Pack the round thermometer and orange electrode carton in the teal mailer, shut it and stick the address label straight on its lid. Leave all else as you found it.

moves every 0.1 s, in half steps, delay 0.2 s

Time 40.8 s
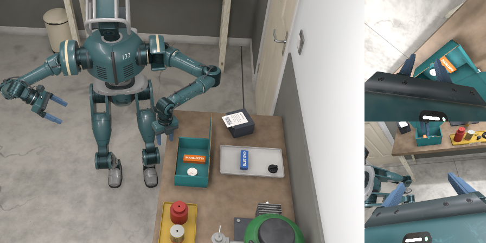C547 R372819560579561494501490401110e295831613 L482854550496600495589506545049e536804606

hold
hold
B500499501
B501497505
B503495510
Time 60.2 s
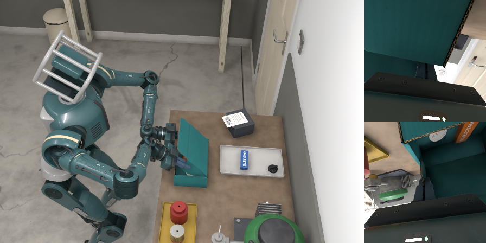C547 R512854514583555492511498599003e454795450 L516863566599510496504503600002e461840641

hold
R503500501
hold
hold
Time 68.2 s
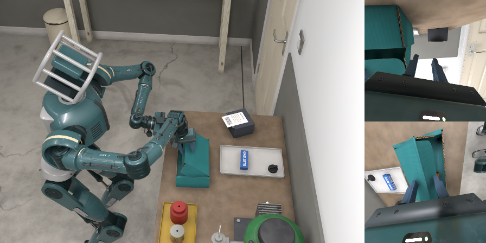C547 R510855535531595498405531505042e462793468 L503862582598522502506467594034e456832654

R487534500499500470500 L534492535535502512503e500458518
R491528500500498476500 L537490531533502513500e502458510
R493520499499498485510 L540488528533502513503e503460507
R491512500500500504500 L541486521533502513500
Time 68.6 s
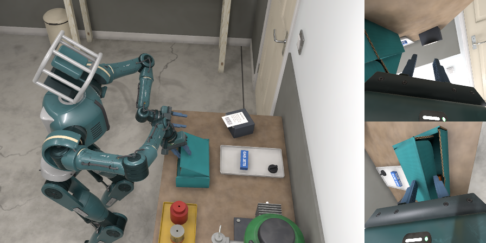C547 R507861535553585498415553504042e461793466 L511860591595531508512443581044e455823658

R489506501500500524518 L542482514533504513504
R489502501502500528500 L542480509533504513500
R487502501500500520511 L543480506534504515500
R485506501501500511500 L541478503534504515500
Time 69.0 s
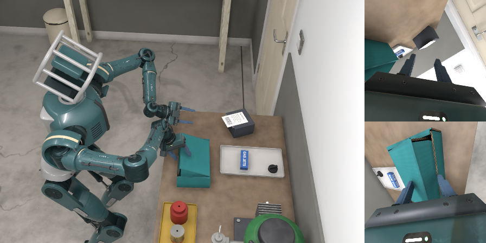C547 R505863535540591499409540504068e461793466 L520856594592537514520426564048e457816658

R487508501 L540478501532504516500
R489516501 L539478499532506516500
R491520500 L541476498532506516500e521464475
R491526500e501506497 L542478500532506516500e520464473
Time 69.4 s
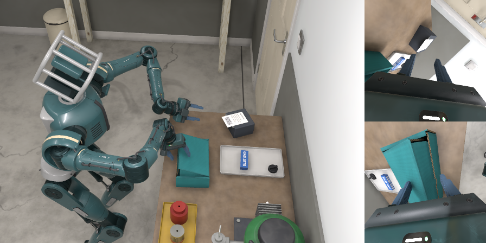C547 R503864535538592499408538504072e461794466 L528852594588543520531417546048e461810654

R491530500e504512503 L542478500532506516500e517464470
R494528501 L546474498530508517500e516470473
R496524500 L551470496527506516500e517472470
R498518501 L547472496516504510500e514478473
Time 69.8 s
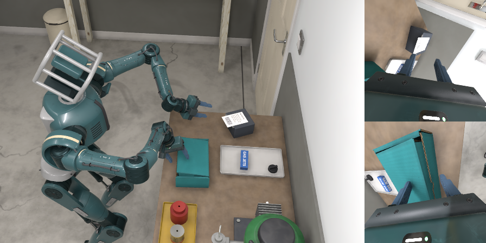C547 R501870535538592499408538504072e462797466 L539846594583549527544413522048e465802647

R498516501 L539476497506502504500
R500516500 L522488499
R500512500
hold
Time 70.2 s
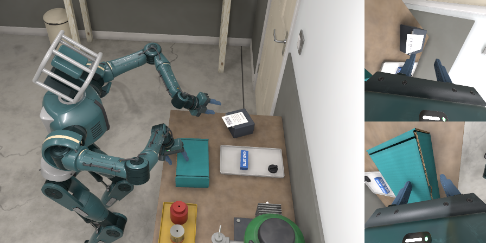C547 R501872535538592499408538504072e462798467 L546842594582550529548414517048e468799643

R500500500
R500486500
R501468497
R506444490
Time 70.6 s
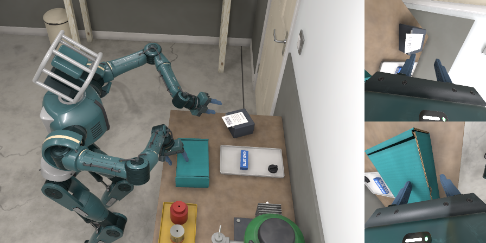C547 R501872535538593499408538504072e462798467 L546842593582550528547414517048e468799643

R512430479
R523438456
R535450437
R541464428
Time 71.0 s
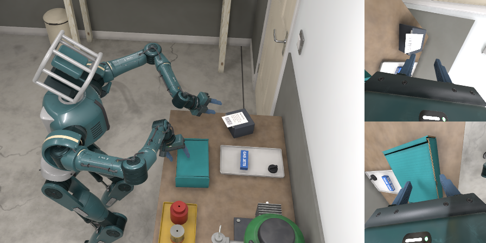C547 R505858528538593499408538504072e459792461 L546842594582550528547413517048e468799643

R537474429e473488457
R529482444
R521486464
R511494481
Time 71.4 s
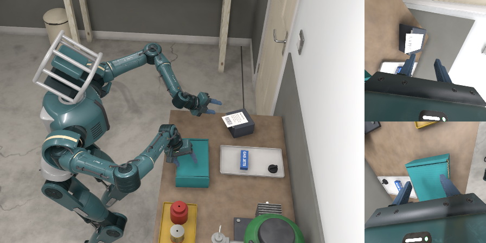C547 R511853515538593499407538504072e453790452 L546842593582550528547413517048e468799643

R504498494
hold
hold
hold
L504518500
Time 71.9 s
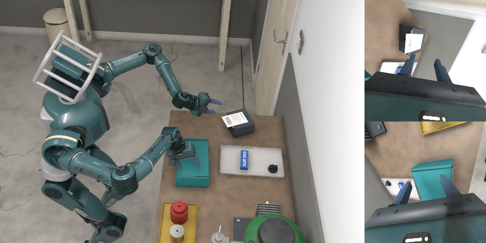C547 R513852513538593499408538504072e453790451 L546842594582550528547413517048e468799643

L511540499
L518566500
L522578501502500499500
L518568500
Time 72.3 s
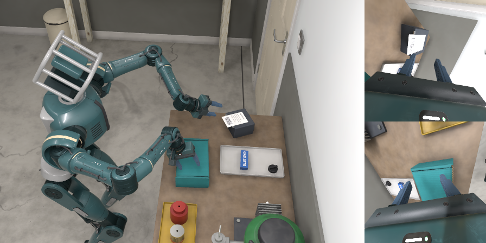C547 R512852513538593499408538504072e453790451 L548850594582550528547414517048e469803642

L511546499e507520486
L504522500e505502491
Le501500497
L500500500
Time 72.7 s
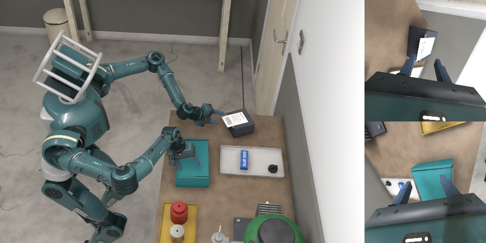C547 R512852513538593499408538504072e453790451 L551861594582550529547413516048e470808639

hold
L503502501
L511508506
L521516512
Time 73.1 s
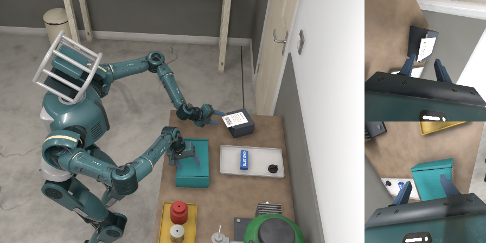C547 R513852513538593499408538504072e453790451 L551861594582550529547413516048e470809639

L532522516
L536524516
L532520511
L521514508
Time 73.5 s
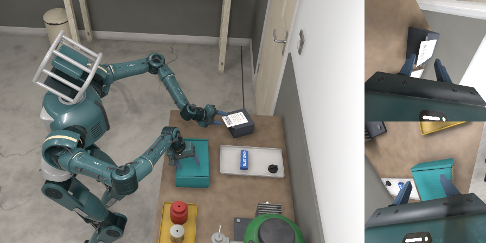C547 R513852513538593499408538504072e453790451 L557865597582550529547413516048e471811637

L511506504
hold
hold
L500500500498500501495
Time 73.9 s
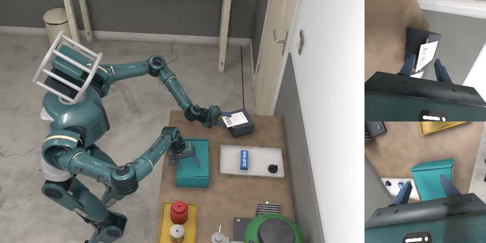C547 R513852513538593499408538504072e453790451 L560867598582550529547413516048e471813636

hold
L500500500500500500495
hold
L500500500500500500495
hold
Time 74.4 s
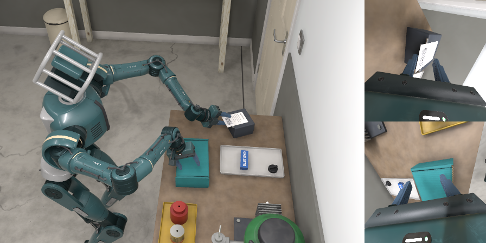C547 R513852513538593499408538504072e453790451 L560867598582550529547413517040e471812636

L500500500500500500495
hold
L503500501500500500495
hold
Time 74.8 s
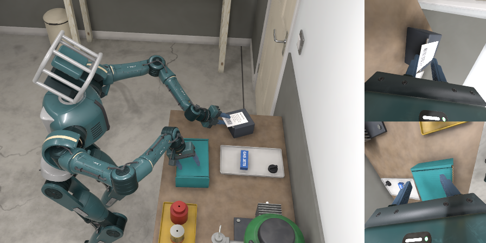C547 R512852513538593499408538504072e453790451 L560867598582550529547413517030e471812636

L503500501500500500495
hold
L505500502500500500495
hold
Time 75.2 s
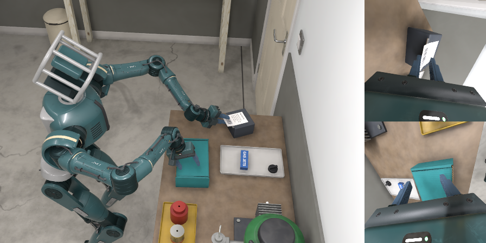C547 R512852513538593499408538504072e453790451 L560867598582550528548414517021e471812636

L502500499500500500495
hold
L498500501500500500497
hold
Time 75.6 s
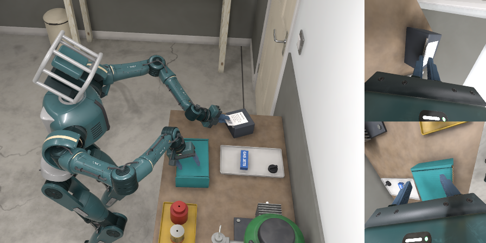C547 R513852513538593499408538504072e453790451 L560867598582550528548414517011e471812636

L500500500500500500497
hold
hold
hold
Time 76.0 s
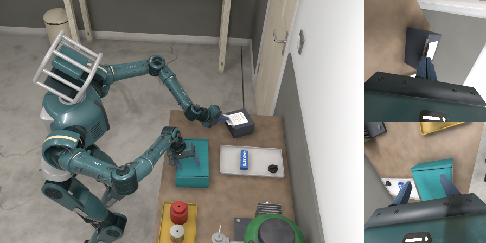C547 R512852513538593499408538504072e453790451 L560867598582550528547414517000e471812636

R506500499496492502497 L502484499
R513500499494484501493 L507462501
R514500498491476500494 L520440506
R514500498487470501493e501500502 L528428509e502462499
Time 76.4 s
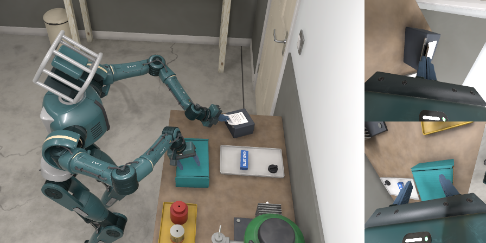C547 R514852513537593499407537498065e453790451 L561863598581551529548414517000e471811637

R513500499486466502494e503496507 L522420509e499456503
R512500497486464502493e503496505 L507420501500502500500e495460509
R512500497487464501500 L488432488500506500500e493464512
R514500496487464501494 L473446471500508500500e494472510
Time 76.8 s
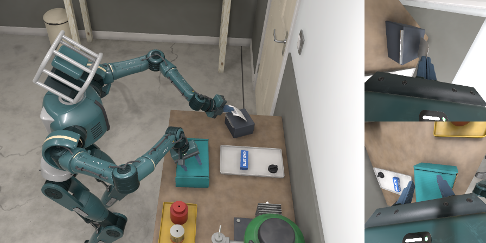C547 R517852512537593498411535472051e454790453 L565847599582551528548414517000e471803637

R514500498485464501500 L456472450501510502500e498484501
R513500499485464501494 L442494432501512502500e499488498
R513500499487464501500 L433504423500512500500
R514500496487464501494 L430506422500512500500
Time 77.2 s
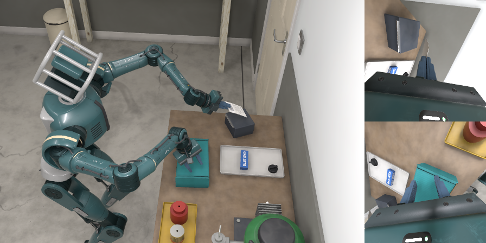C547 R519852512536593498422529445039e455790454 L556840589583551522550414513000e470798639

R514500496487464501500 L429508421498514501500
R513500499487464501494 L430506422498514501500
R513500499487464501500 L430506422500514500500
R513500499485464501500 L429506421500514500500e513492461
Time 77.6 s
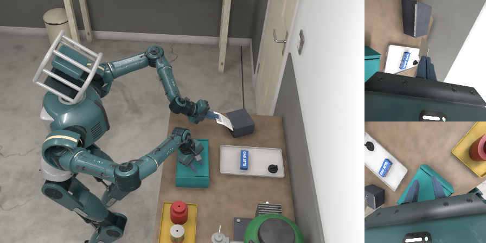C547 R522852511535594499439522424027e455790455 L541841572585551513551414508000e471798635

R513500499485464501500 L429508419500514500500
R513500499487464501500e503498507 L430506422502512499500
R514500496487464501500e503496507 L428506423502512499500
R514500496487464501500e503498507 L431506424499512498500
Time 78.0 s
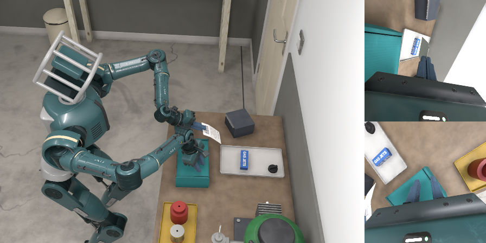C547 R525852511535594498462512408027e456791457 L525842555586551505551414502000e474797625

R513500499487466501500 L440514433499510498500
R513500499489468501500 L453522447500506500500
R514500498491474500500 L472532469
R512500497494480501500 L488534488
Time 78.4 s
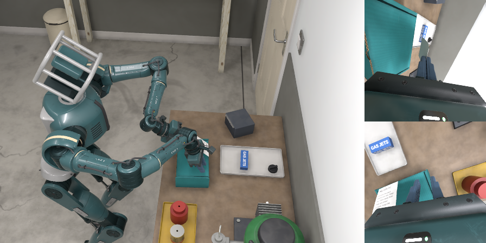C547 R528852510534594498487503401027e457791458 L512845541587550499550413499000e477800613

R508500498 L496524497
L500508500
R500500500500500500500
hold
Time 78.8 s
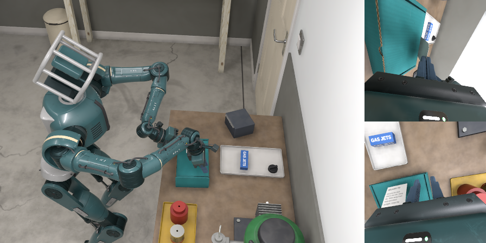C547 R530852510534594499496500400027e458791459 L511850539587550499550413499000e477803611

L501502502
L500512504
L498524510500502500500
L493532508
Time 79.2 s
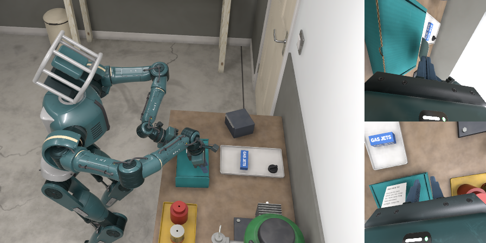C547 R530852510534594499496500400027e458791459 L511851539586550499550414499000e477803611

R502500504 L488534503
R499502521 L484532499
R497506546 L482534500e501514493
R498512576 L486534502
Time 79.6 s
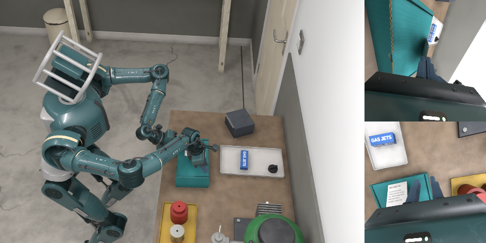C547 R530852511534594499496500400027e458791460 L508858540586550498550414498000e477807611

R497518597 L489536501
R497526597e524508575 L494532501
R496530581499500498500 L496524500
R498548556 L498514501
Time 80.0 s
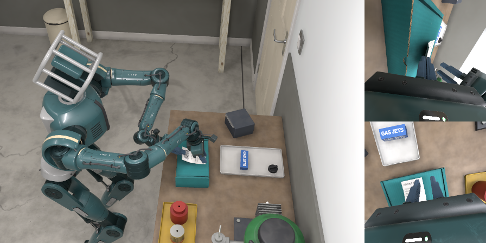C547 R529857532534594498496500400027e463793474 L506866541587550498550413498000e477811609

R499562531
R500554513
R500534504
R500516500500498500500
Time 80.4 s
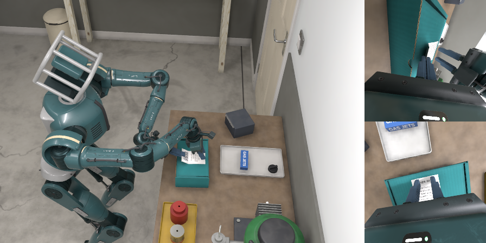C547 R529867538534594498496500400027e466799481 L506867541587550498550413498000e477813609

hold
hold
L502496499500500500514
L504492500
L506490499
